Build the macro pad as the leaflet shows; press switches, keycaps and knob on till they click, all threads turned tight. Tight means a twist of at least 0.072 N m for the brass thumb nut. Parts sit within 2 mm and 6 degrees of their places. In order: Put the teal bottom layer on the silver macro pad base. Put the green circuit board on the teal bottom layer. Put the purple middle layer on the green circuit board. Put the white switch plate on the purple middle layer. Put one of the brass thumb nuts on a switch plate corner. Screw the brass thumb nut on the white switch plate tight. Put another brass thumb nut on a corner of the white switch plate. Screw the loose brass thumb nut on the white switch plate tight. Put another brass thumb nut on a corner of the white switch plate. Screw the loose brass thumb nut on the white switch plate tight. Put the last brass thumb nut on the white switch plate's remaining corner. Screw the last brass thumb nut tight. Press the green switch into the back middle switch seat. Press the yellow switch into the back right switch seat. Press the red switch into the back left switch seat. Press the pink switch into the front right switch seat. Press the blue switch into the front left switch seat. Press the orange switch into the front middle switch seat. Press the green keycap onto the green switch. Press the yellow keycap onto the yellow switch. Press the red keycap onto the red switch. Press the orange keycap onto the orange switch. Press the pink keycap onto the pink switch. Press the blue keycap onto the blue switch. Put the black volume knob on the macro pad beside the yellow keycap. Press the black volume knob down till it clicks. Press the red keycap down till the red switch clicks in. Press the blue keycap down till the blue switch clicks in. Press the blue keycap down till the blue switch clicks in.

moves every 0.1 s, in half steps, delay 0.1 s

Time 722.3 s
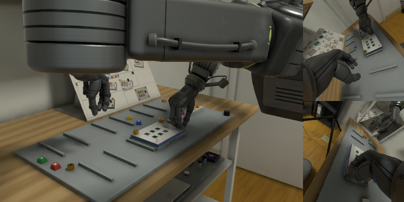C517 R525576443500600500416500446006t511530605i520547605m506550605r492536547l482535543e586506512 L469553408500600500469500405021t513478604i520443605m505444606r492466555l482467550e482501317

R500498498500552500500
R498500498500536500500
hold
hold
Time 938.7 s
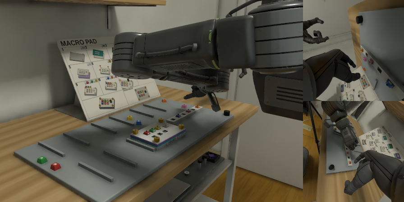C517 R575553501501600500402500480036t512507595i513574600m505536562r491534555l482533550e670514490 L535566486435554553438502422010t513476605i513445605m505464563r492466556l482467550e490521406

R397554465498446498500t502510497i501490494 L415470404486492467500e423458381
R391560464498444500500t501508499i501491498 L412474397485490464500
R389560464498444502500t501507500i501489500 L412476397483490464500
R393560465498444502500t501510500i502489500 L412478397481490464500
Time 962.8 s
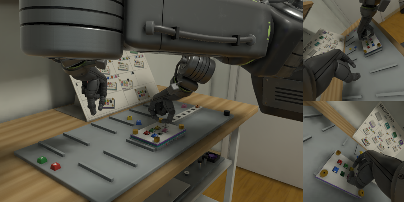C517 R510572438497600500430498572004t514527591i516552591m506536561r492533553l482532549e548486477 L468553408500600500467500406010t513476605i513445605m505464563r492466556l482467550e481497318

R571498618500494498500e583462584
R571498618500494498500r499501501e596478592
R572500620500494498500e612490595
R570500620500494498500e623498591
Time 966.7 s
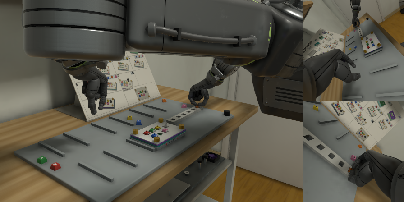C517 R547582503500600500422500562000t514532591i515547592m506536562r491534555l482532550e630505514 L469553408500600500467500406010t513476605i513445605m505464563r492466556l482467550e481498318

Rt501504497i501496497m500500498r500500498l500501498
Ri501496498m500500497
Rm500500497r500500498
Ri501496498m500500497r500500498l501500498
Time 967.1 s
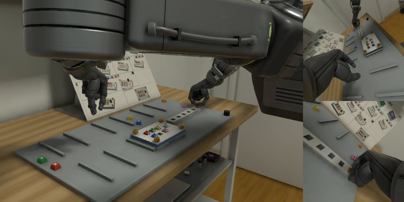C517 R547582503500600500422500562000t515532590i516545591m506536560r491534553l482533548e630505514 L469553408500600500467500406010t513476605i513445605m505464563r492466556l482467550e481498318

Rt501505498i501495498m500500497r500500498
Rt501506497i501494497r500500498l501500498
Rm500500497r500500498l500500498
hold
Rt500507497m500500498r500500498l501499500
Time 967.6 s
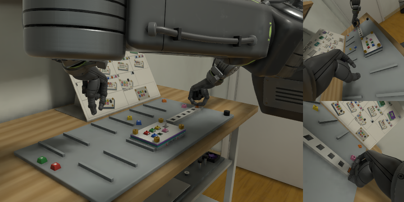C517 R547581503500600500422500562000t515532590i517544591m506536556r492534551l482533545e630505514 L469553408500600500467500406010t513476605i513445605m505464563r492466556l482467550e481498318

hold
hold
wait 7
R500494500
R500486498
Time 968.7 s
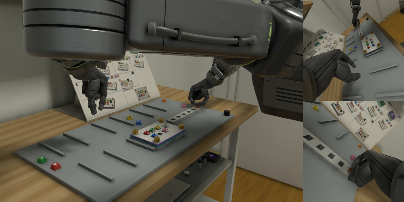C517 R547581503500600500422500562000t515532590i517544592m506536555r492534549l483532545e630505514 L469553408500600500467500406010t513476605i513445605m505464563r492466556l482467550e481498318

R501468496e513502498
R496452489
R481448460
R462456425
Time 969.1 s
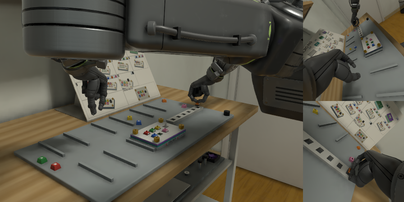C517 R547577503500600500422500562000t514533590i517544592m506536555r492534549l483532545e631505514 L469553408500600500467500406010t513476605i513445605m505464563r492466556l482467550e481498318

R445472397e379482515
R437486384e349480509
R434496377e330484495
R437498375e321472477
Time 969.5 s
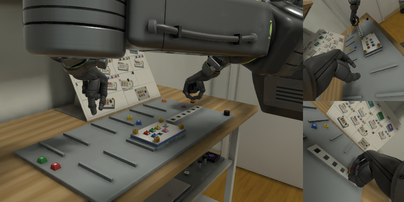C517 R538571488500600500422500562000t514533590i517544592m506536555r492534549l483532545e615502516 L469553408500600500467500406010t513476605i513445605m505464563r492466556l482467550e481498318

R437498374e314460453
R437498375e313440427
R437500375e321434404
R437498375500500500500e338432383
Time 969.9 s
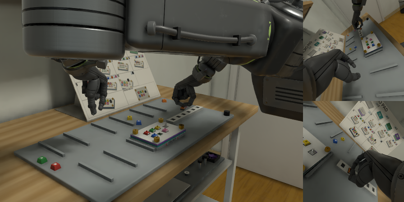C517 R527571467500600500422500562000t514533590i517544592m506536555r492534549l483532545e583496510 L468553408500600500467500406010t513476605i513445605m505464563r492466556l482467550e481498318

R436498377e357436366
R438500378e381456369
R443504387498500500500e409496392
R452512401e433538426
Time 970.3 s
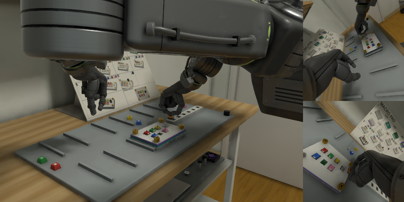C517 R515572446500600501422500563000t514533590i517545592m506536555r492534549l483532545e557485489 L468553408500600500467500406010t513476605i513445605m505464563r492466556l482467550e481498318

R468522435e460560466
R484528466500500502500e476556485
hold
R502510498
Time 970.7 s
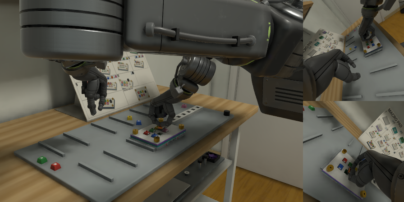C517 R508575433501600500422500563000t514533590i517545592m506536555r492534549l483532545e548492479 L468553408500600500467500406010t513476605i513445605m505464563r492466556l482467550e481498318

hold
hold
R502500500
hold
hold
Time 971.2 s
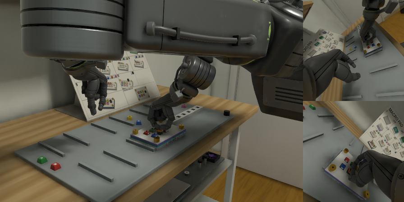C517 R508576432500600500422500563000t514533590i517545592m506536555r492534549l483532545e547494479 L468553408500600500467500406010t513476605i513445605m505464563r492466556l482467550e481498318

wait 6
R504498501497510504500e497496493
R504498501495520507500e496490491
R504498501492528511500e493486484
R504498503490528510500e495486485
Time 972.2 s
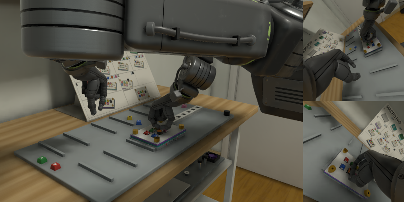C517 R508576432498600498427499568000t514533590i517545592m506536555r492534549l483532545e547493479 L468553408500600500467500406010t513476605i513445605m505464563r492466556l482467550e481498318

R504498503492520509500
hold
hold
hold
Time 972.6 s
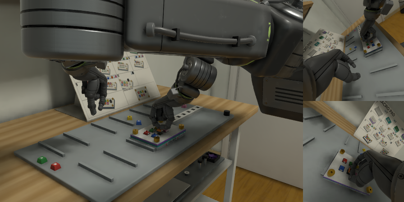C517 R508576433493600495435499576000t514533590i517545592m506536555r492534549l483532545e547492477 L468553408500600500467500406010t513476605i513445605m505464563r492466556l482467550e481498318

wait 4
R502500498
R502502498
hold
R502504500
R504504501
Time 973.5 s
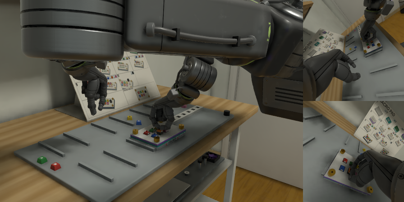C517 R508576432493600495435499576000t514533590i517545592m506536555r492534549l483532545e546492477 L468553408500600500467500406010t513476605i513445605m505464563r492466556l482467550e481498318

R504506501
R502506500
R502506500
R502506500
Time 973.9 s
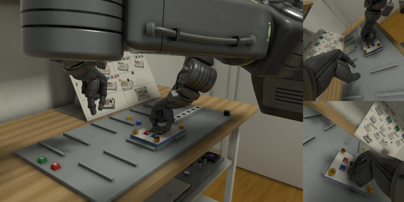C517 R508577432493600495435499576000t514533590i517545592m506536555r492534549l483532545e546493477 L468553408500600500467500406010t513476605i513445605m505464563r492466556l482467550e481498318

R502498500
hold
hold
hold
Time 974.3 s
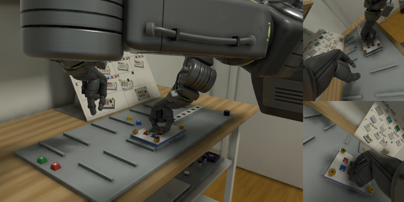C517 R508577432493600495435499576000t514533590i517545592m506536555r492534549l483532545e546493477 L468553408500600500467500406010t513476605i513445605m505464563r492466556l482467550e481498318

hold
hold
R504500501
R504504501
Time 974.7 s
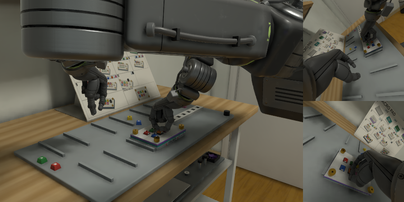C517 R508577432493600495435499576000t514533590i517545592m506536555r492534549l483532545e546493477 L468553408500600500467500406010t513476605i513445605m505464563r492466556l482467550e481498318

R504506501
hold
R502498500
hold
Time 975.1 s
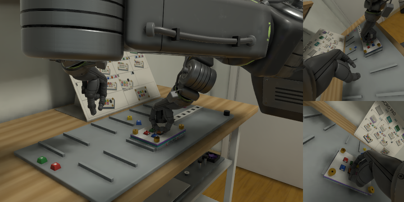C517 R508578433493600495435499576000t514534590i517545592m506536555r492534549l483532545e546493477 L468553408500600500467500406010t513476605i513445605m505464563r492466556l482467550e481498318

hold
hold
R504498499
hold
